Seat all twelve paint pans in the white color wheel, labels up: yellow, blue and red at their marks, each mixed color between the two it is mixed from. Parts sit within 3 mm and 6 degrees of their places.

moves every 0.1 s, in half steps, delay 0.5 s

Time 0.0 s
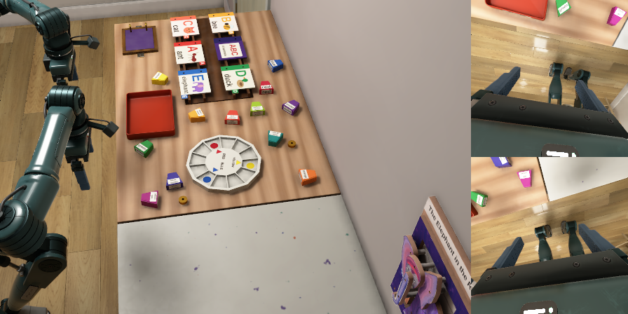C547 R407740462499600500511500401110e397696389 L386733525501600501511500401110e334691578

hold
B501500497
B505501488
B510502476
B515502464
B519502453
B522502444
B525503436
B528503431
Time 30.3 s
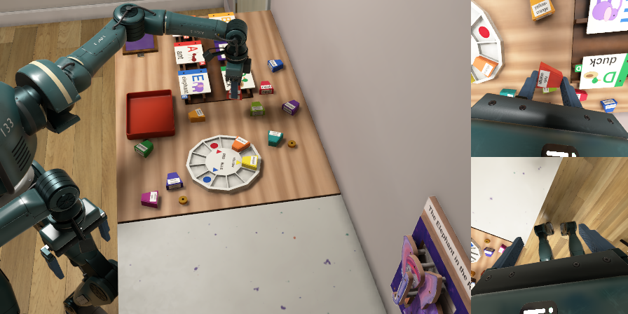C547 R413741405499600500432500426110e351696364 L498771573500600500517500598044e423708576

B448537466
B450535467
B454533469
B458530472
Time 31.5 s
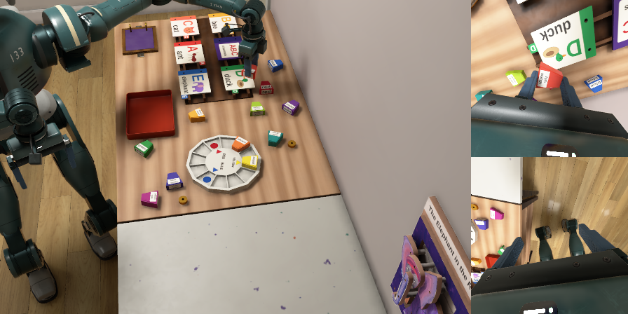C547 R384740459499600500415500447110e313696436 L510771599500600500543500590044e439708621

hold
hold
L499500494500506500500
L495500486500516500500
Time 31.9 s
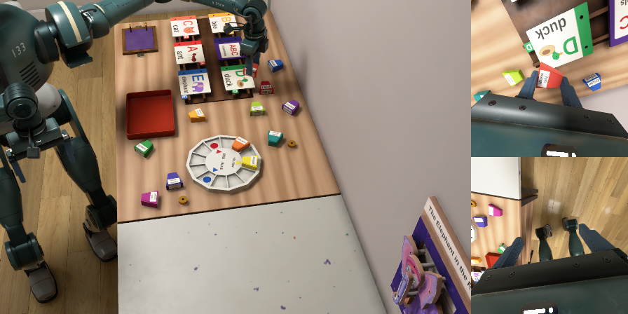C547 R383740461499600500415500448110e312696439 L511771599500600500544500590044e440708622

L490500467500540500500
L484500448500562500500
L481504433499580502500
L479504429499588502500
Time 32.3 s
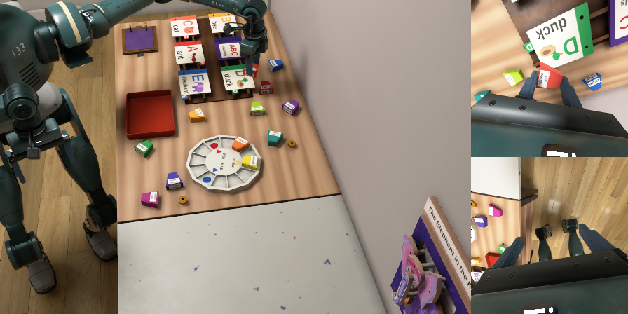C547 R383740461499600501415500448110e312696439 L511771599500600500545500589044e440708622

L479504426499590502500
L477506425499590502500
L477506425499592502500
L477506425499592502500
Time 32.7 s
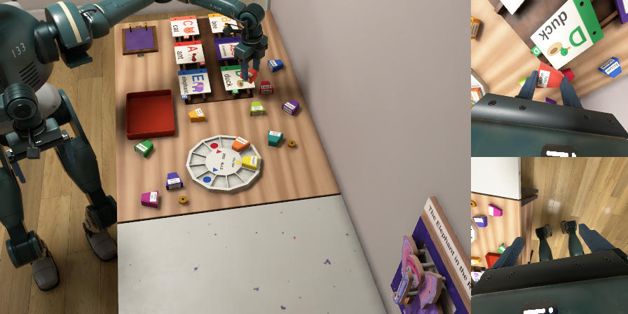C547 R383740461499600501415500448110e312696439 L508772588500600500578500562044e441708621

L477506425499590502500
L477506425499592502500
L479506426499592502500
L479506426497590500500
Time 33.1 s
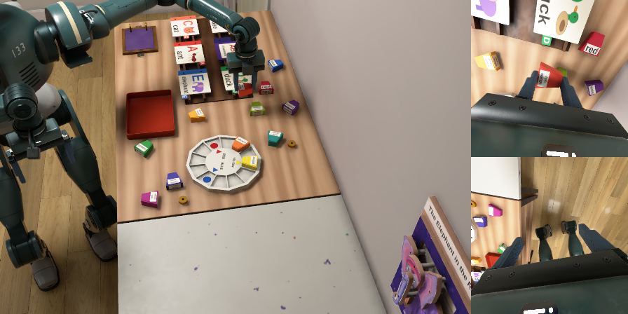C547 R383740461499600501415500448110e312696439 L503773572500600500600500499044e444709618

L477506425498592499500
L477504425500592500500
L479504429500588500500
L480506434499580502500
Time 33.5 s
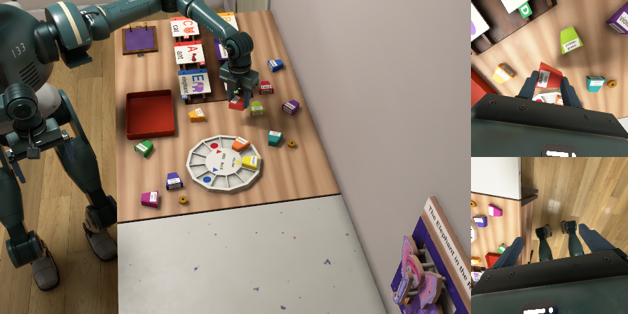C547 R383740461499600501415500448110e312696439 L498774556500600500577500436044e448712612

L486508452499560502500
L492510471500538500500
L495514486500518500500
L498514496
